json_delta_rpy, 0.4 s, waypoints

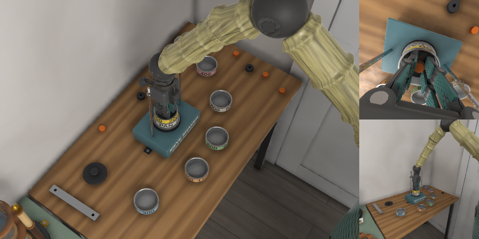R 751 -360 131, 0 -1 -100, -29 -96 1, 18. Camera 444 425 1458, 16 -49 -86, -95 -32 0

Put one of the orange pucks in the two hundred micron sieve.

{"arm": {"position": {"x": 0.1, "y": -0.6, "z": -9.0}, "rotation": {"roll": 0.0, "pitch": -0.1, "yaw": 0.0}, "grip": 0.09}}
